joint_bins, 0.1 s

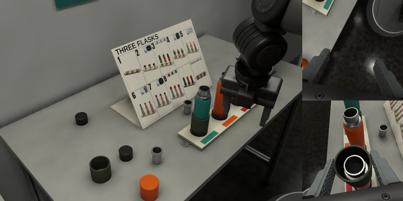R joints 99 37 -122 122 -10 -11 -92, 484 -46 203, 24 76 -61, 96 -29 2, 57. L joints 130 62 -126 116 -71 27 -131, 433 379 274, -2 -27 -96, -100 9 -1, 74. Torso joints 762. Base. Camera 413 944 687, 34 -74 -58, -91 -42 0

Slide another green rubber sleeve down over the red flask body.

122 128 128 127 131 126 122 125 129 129 128 130 127 128 129 171 128 128 128 128
